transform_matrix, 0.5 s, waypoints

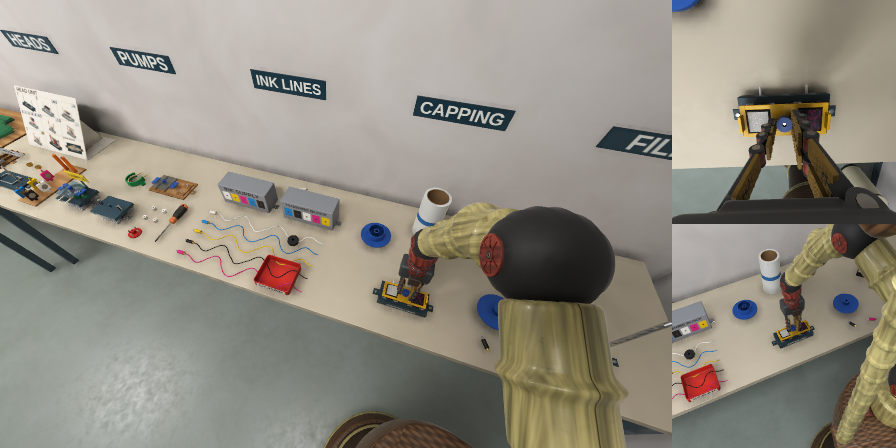R 502 236 74, -1 0 -100, 22 -98 0, 23. Base. Camera 42 234 934, 53 32 -78, 52 -86 0
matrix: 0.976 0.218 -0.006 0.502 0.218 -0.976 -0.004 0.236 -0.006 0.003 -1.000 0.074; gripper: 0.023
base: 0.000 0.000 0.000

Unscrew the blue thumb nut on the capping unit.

matrix: 0.991 -0.133 -0.010 0.503 -0.133 -0.991 -0.003 0.234 -0.009 0.004 -1.000 0.076; gripper: 0.035
